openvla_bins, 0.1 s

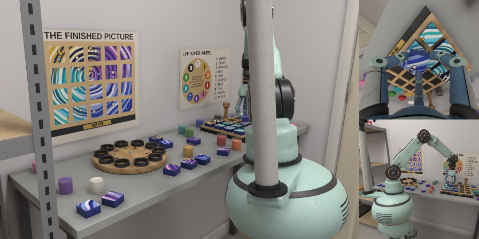R 310 -18 1480, -3 97 24, -85 -14 50, 49, tips 0 -33 146, 28 16 146, -28 16 146. Base. Camera 1297, 2 -97 -25

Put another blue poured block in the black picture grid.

140 126 137 128 95 121 62 128 128 128 128 128 128 128 128 128 128 128 128
